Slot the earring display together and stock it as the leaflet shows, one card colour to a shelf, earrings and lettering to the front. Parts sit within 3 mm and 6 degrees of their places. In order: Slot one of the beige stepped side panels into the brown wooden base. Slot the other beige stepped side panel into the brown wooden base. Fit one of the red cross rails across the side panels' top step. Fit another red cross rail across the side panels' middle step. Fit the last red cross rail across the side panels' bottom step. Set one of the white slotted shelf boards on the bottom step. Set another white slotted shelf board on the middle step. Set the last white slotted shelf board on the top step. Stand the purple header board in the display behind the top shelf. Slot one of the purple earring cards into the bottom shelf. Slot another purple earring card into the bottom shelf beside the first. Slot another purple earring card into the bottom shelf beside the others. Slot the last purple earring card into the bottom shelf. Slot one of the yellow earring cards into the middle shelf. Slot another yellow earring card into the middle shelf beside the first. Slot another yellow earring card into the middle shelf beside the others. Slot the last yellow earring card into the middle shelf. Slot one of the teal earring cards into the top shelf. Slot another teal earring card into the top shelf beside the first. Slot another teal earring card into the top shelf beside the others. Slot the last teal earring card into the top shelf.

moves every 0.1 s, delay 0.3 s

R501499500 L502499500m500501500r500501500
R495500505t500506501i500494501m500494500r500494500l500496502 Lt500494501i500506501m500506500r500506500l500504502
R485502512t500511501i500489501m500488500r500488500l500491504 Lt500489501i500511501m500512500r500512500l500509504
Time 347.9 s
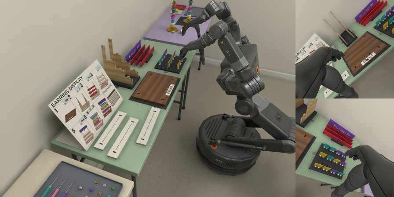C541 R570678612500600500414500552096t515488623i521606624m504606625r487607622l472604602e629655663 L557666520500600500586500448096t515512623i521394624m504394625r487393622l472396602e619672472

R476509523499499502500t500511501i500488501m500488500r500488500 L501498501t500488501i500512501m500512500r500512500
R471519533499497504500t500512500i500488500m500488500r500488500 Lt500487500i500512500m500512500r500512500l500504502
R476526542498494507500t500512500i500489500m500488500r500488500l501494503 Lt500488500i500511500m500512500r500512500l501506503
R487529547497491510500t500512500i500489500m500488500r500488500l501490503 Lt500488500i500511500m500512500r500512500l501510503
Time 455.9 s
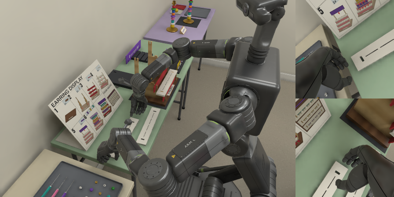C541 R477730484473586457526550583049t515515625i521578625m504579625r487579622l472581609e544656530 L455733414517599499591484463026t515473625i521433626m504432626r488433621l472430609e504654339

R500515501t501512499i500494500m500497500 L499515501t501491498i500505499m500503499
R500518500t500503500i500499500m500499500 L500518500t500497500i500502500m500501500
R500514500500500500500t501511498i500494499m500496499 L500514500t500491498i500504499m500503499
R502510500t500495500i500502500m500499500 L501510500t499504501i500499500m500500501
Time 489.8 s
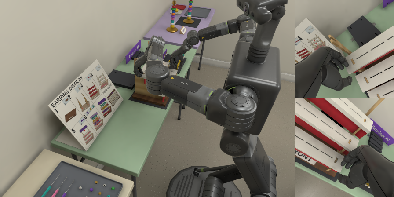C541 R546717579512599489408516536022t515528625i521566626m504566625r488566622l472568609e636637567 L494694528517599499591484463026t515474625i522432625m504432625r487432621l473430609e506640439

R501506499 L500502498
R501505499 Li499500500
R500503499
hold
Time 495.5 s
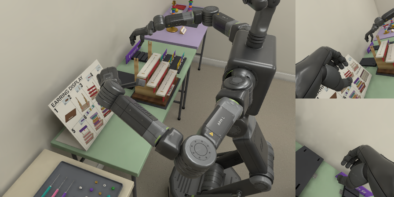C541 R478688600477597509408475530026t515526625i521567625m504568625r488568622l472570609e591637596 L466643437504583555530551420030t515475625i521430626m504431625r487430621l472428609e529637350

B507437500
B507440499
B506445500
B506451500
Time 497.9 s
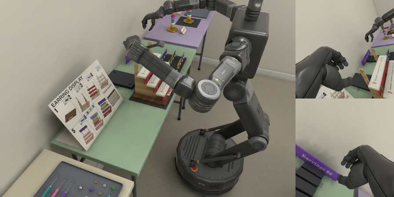C541 R497690666477597509408475530026t515526625i521567625m504568625r488568622l472570609e609639658 L485644502504583555530552420030t515475625i521430626m504431625r487430621l472428609e547639413

R501524500e500529502 L501524500e498530501
R501522500e500528503 L501522500e497530501
R501522499e500529503 L501522500e497530502
R501523500e500529503 L502522501e497530501
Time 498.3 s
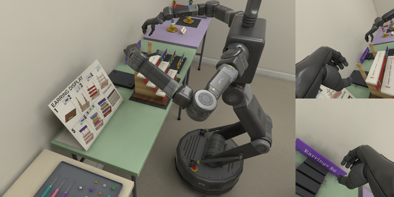C541 R497700666477597509408475530026t515526625i521567625m504568625r488568622l472570609e609652659 L484655502504583555530551420030t515475625i521430626m504431625r487430621l472428609e547652413

R501522500e500529503 L502522501e497530502
R501521500e500528503 L502521500e497529502
R501517500e501527503 L501518500e497528502
R502514500e501525504 L502515500e496528503
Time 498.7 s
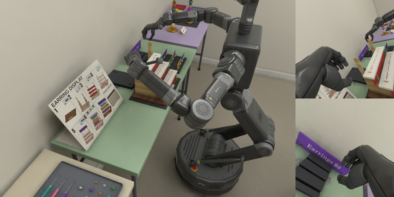C541 R497709666477597509408476530026t515526625i521567625m504568625r488568622l472570609e609663660 L484663502504583555530552420030t515475625i521430626m504431625r487430621l472428609e546664414

R502508500e501522504 L502508500e494529505
R501501500e501513502 L503501499e495521504
L502498499
hold
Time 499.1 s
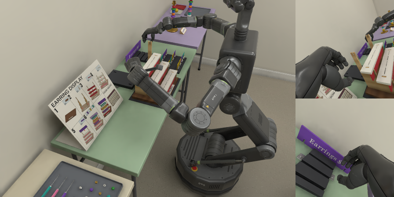C541 R497718666477597509408476530026t515526625i521567625m504568625r488568622l472570609e610674661 L484673502504583555530552420030t515475625i521430626m504431625r487430621l472428609e545675414

hold
hold
R489499499501500502500t500502500i500499500m500499500r500498500l500498500
R475497497502499504500t500506500i500496500m500496500r500495500l500495500
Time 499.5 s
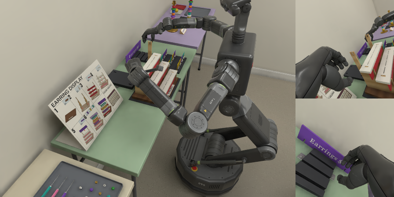C541 R497718666477597509408475530026t515526625i521567625m504568625r488568622l472570609e610677662 L485673502504583555530552420030t515475625i521430626m504431625r487430621l472428609e543681415

R458500494503499506500m500496500r500495500l500495500
R449504493504499508500i500496500m500496500r500495500l501496500
R451508492504499508500t500504499i500498500m500499500
R460509494503499506500t501516495i500492498m500496499
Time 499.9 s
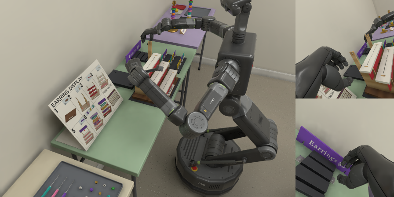C541 R493718665475596510408473529023t515528625i521566625m504566625r488566622l472568609e606678660 L485673502504583555530552420030t515475625i521430626m504431625r487430621l472428609e543681415

R477508497502500504500t500502499i500499500m501500500l500499500
R491506499t501509497i500495498m500497499
R500504501t499491503i500502501m500499501
Rt499493502
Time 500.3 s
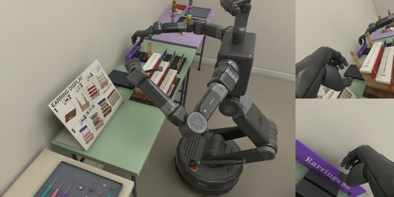C541 R473720663466593513411464526010t516537623i521561625m504563625r488561622l473564609e591681652 L485673502504583555530551420030t515475625i521430626m504431625r487430621l472428609e543681415

hold
hold
R500505499
R500512498
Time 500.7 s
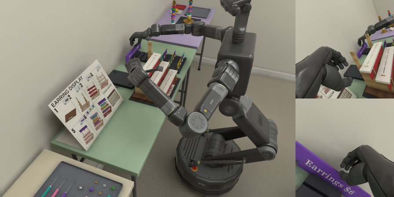C541 R471722663465592514411462526009t515536624i521560625m504561625r488561622l473563609e589683651 L485673502504583555530552420030t515475625i521430626m504431625r487430621l472428609e544681415

R501515498
R501512499
R501507500499500500500
R501504500
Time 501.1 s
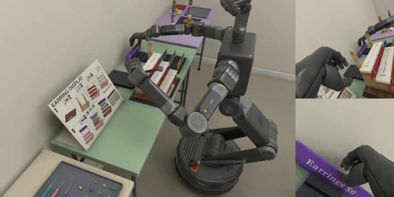C541 R471724662465592514411462526013t515533624i521561625m504560626r488561622l473563609e588684650 L485673502504583555530552420030t515475625i521430626m504431625r487430621l472428609e544681415

hold
hold
hold
Rt500503500i500498500m500497500r500497500l500497500
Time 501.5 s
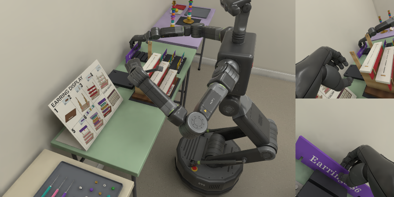C541 R470728662465593514411462526013t515533624i521561625m504560626r488561622l473563609e588685649 L485673502504583555530552420030t515475625i521430626m504431625r487430621l472428609e544681415

Rt500505500i500496500m500495500r500495500l500495500
Ri500495500m500494500r500495500l500495500
Rt500504500i500495500m500494500r500495500l500495500
Rt501500500m500494500r500495500l500495500
Rt501505498i500499499m500499499r500495500l500495500
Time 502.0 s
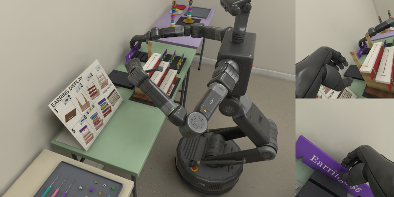C541 R471728662465593514411462526006t515536624i521558625m504557626r488558622l472560609e588686649 L485673502504583555530552420030t515475625i521430626m504431625r487430621l472428609e544681415

R501500501t501510496i500498498m500500498
Rt501514495i500497498m500500498r500498499
Rt501512496i500496498m500498498r500497499
Rt501510497i499495499r501496498
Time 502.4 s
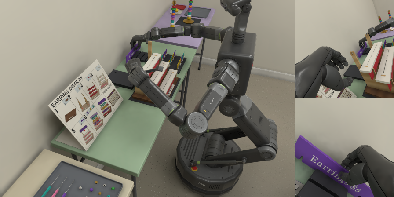C541 R471728662465593514411462526004t515536624i521556625m504554626r487553622l472554609e588685649 L485673502504583555530552420030t515475625i521430626m504431625r487430621l472428609e544681415

R501496500
R501484500
R502470497500500499500
R504460485499500498500
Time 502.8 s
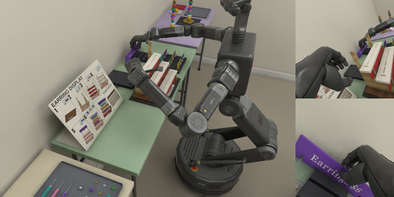C541 R471729662465593514411463526003t515538624i521556625m504555625r487554623l472553609e588686649 L485673502504583555530552420030t515475625i521430626m504431625r487430621l472428609e544681415

R507458470498499496500
R508459459497499495500t500510497i500494498r500499500
R509462456497499494500
R509464454497499494500
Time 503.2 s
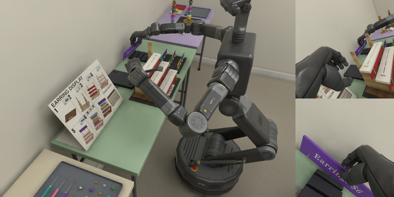C541 R471718658467593513410464527002t516538624i520556626m504554624r488551621l472553609e588681651 L485673502504583555530552420030t515475625i521430626m504431625r487430621l472428609e544681415

R509464454498498495500
R510465454498499495500
R510466455498499496500
R510465454497499496500
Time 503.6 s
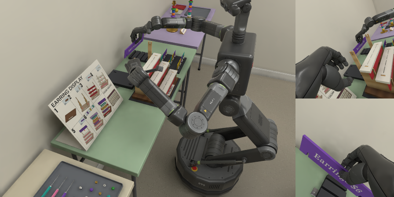C541 R475703640474596509408472526002t516539624i521556626m504554624r488551622l472553609e587674651 L485673502504583555530552420030t515475625i521430626m504431625r487430621l472428609e544681415

R510465454497499496500t499510497m500498500r500498499
R511465454498499496500
R511466455499499497500
R511466455499499497500
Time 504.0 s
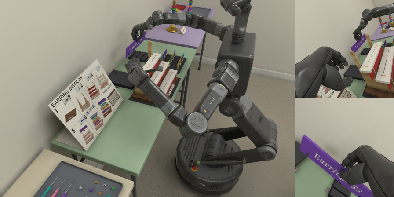C541 R478690622479598506406478526002t516539624i521556626m504554624r488551622l472553609e582667648 L485673502504583555530552420030t515475625i521430626m504431625r487430621l472428609e544681415

R511466454
R511466453499500498500
R512466453499500498500
R512466453499499498500
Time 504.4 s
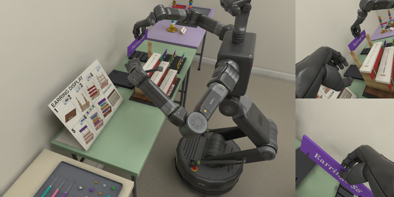C541 R482677604483599504405483525002t515539624i521556626m504554625r487551622l472553609e576658642 L485673502504583555530552420030t515475625i521430626m504431625r487430621l472428609e543681415

R511467454499499498500t498510496i500493497
R511467454
R511469455499500499500
R510479462499500499500
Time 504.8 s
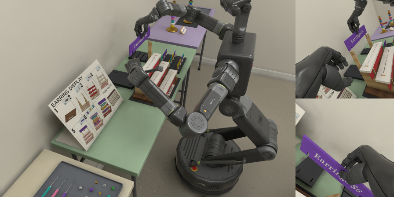C541 R487664585486599503404485525002t515539624i521556626m504554625r487551622l472553609e570649633 L485673502504583555530552420030t515475625i521430626m504431625r487430621l472428609e543681415

R508491473499500499500
R505501486
R503504496
hold
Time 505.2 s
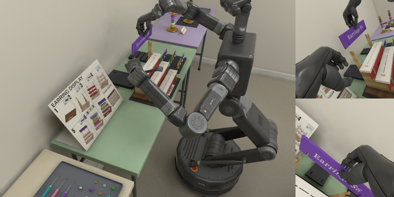C541 R490654568487599502404487525002t515538624i521556625m504554625r487551622l472553609e565640621 L485673502504583555530552420030t515475625i521430626m504431625r487430621l472428609e543681415

hold
hold
hold
R501506499499498498500
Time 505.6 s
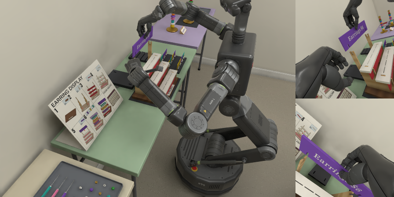C541 R491656566488599501404488525002t515538624i521556625m504554625r487551622l472553609e564640620 L485673502504583555530551420030t515475625i521430626m504431625r487430621l472428609e543681416

R500512498498497497500
R500514499498497497500e496512502
R501510500e498510502
R502505500e498507500
R502501499e498503498
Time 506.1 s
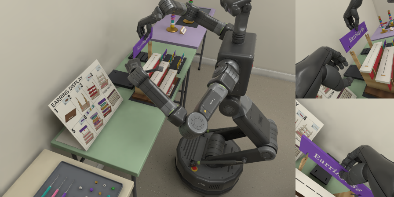C541 R491658565490599500403490523002t515538624i521556625m504554625r487551622l472553609e564641620 L485673502504583555530552420030t515475625i521430626m504431625r487430621l472428609e543681415

R502499500e499499498
R502500502
R502504502
R501508501
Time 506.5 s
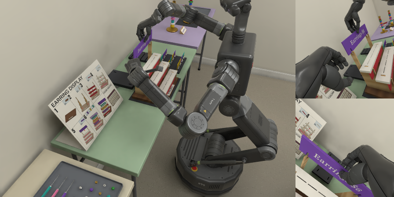C541 R491661565491600499403492522002t515538624i521556625m504554625r487551622l472553609e563644620 L485673502504583555530552420030t515475625i521430626m504431625r487430621l472428609e543681415

R501509500
R501506500
hold
hold
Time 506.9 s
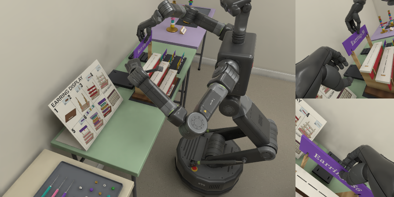C541 R491663565491600499403492522002t515538624i521556625m504554625r487551622l472553609e563645621 L485673502504583555530552420030t515475625i521430626m504431625r487430621l472428609e543681415

hold
R501499501499501499500
R501500501499502498500
hold
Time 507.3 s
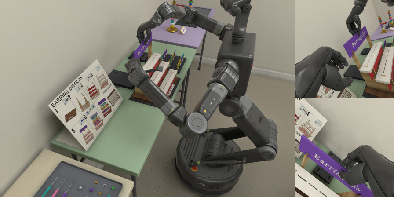C541 R491665565491600499403491522002t514538624i521556625m504554625r487551622l472553609e563646621 L485673502504583555530552420030t515475625i521430626m504431625r487430621l472428609e543681415

hold
hold
R500500501
R499502501500501500500
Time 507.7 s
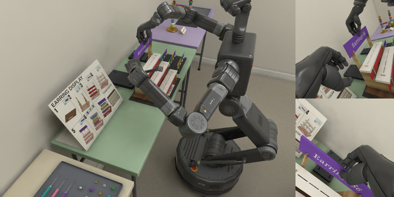C541 R491665565493600498403494524002t514538624i521556625m504554625r487552622l472553609e563646621 L485673502504583555530552420030t515475625i521430626m504431625r487430621l472428609e543681415

R501503500
R505502499
R504503500
R501503501
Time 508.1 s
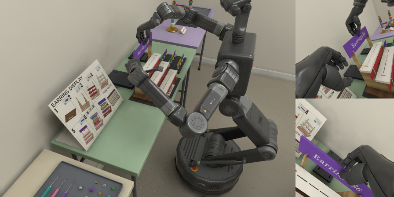C541 R490666565493600498403494524002t514538624i521555625m504554625r487552622l472553609e563646621 L485673502504583555530552420030t515475625i521430626m504431625r487430621l472428609e543681415

R500503501
hold
hold
hold
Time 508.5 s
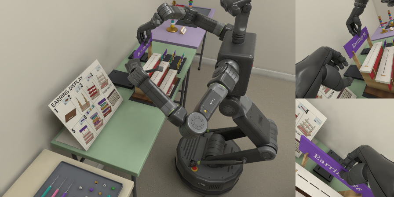C541 R491667565493600498403494524002t514538624i521555625m504554625r487552622l472553609e563646621 L485673502504583555530552420030t515475625i521430626m504431625r487430621l472428609e543681415

hold
Rt499510497i499495499m501499500r501497498
R501499501t499513496i499493498m501498499
R501503501499500499500t500520492i499489496m501496498r501496498
R501507501t501523490i500488495m500495498
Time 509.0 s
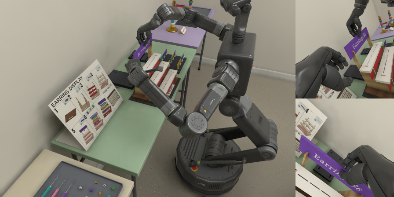C541 R491667565493600498403494524002t514538624i521556625m504554625r487552622l472553609e563647621 L485673502504583555530552420030t515475625i521430626m504431625r487430621l472428609e543681415

R501510501t501524490i500487495m500494498l500499500
R501510501
hold
Ri498487494
hold
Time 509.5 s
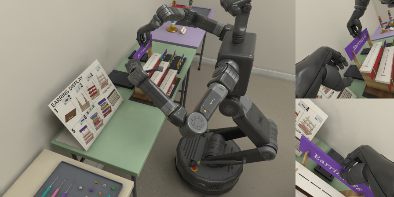C541 R491670565494600498403495524001t514539624i521555625m504554625r488551621l472552609e563648621 L485673502504583555530552420030t515475625i521430626m504431625r487430621l472428609e543681415

hold
R501499501500500500500
hold
hold
hold
